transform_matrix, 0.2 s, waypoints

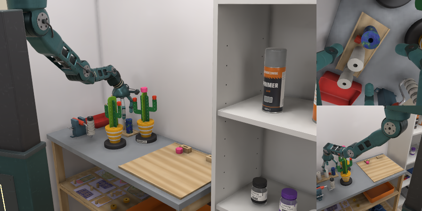R 655 -45 115, 0 0 -100, -90 45 0, 99, tips 0 -58 153, 50 29 153, -50 29 152. Base. Camera -993 -877 724, 89 34 -30, 35 -94 -3
matrix: -0.445 -0.895 0.000 0.655 -0.895 0.445 -0.002 -0.045 0.002 -0.001 -1.000 0.115; gripper: 0.099; thumb: 0.000 -0.058 0.153; index: 0.050 0.029 0.153; middle: -0.050 0.029 0.152
base: 0.000 0.000 0.000

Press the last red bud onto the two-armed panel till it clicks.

matrix: -0.445 -0.895 0.000 0.655 -0.895 0.445 -0.002 -0.045 0.002 -0.001 -1.000 0.113; gripper: 0.100
